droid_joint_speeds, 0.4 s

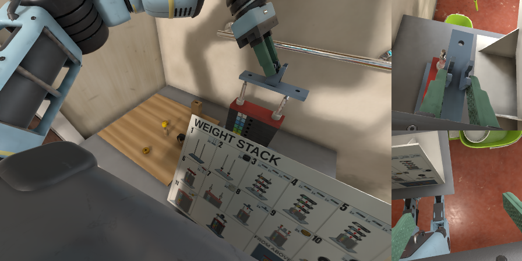R joints 148 67 -75 130 -47 114 -106, 280 -292 368, -1 0 -100, 0 -100 0, 110. L joints 138 24 -99 71 143 -74 124, 556 32 355, -11 -63 -77, -98 17 0, 26. Torso joints 426. Base. Head 27 48. Camera 174 36 513, 60 30 -74, 45 -89 0

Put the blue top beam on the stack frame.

[0.00, 0.00, 0.00, 0.00, 0.00, 0.00, 0.00, 0.00, -0.04, -0.07, 0.02, -0.20, 0.00, -0.10, -0.09, 1.00, 0.000, 0.000, 0.000, 0.000, 0.00, 0.00]
